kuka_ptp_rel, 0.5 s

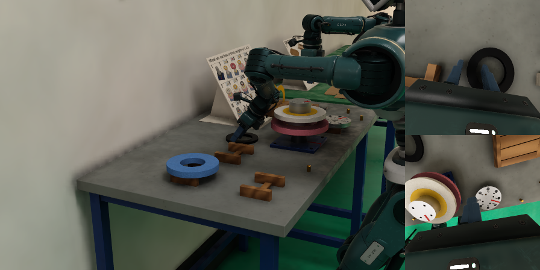R joints 106 71 -96 122 -81 95 52, 370 -295 200, 1 0 -100, -1 -100 0, 0. L joints 91 -2 -121 78 -122 59 98, 555 -47 26, 57 0 -82, 0 -100 0, 41. Torso joints 420. Base. Camera -205 1558 620, 47 -83 -31, -88 -48 -3

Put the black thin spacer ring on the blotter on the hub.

R: PTP_REL {A1 -9.27, A2 -17.73, A3 -3.03, A4 -17.25, A5 -5.79, A6 -10.10, A7 0.08}
L: PTP_REL {A1 4.40, A2 3.89, A3 10.73, A4 -6.72, A5 25.85, A6 7.73, A7 -25.11}
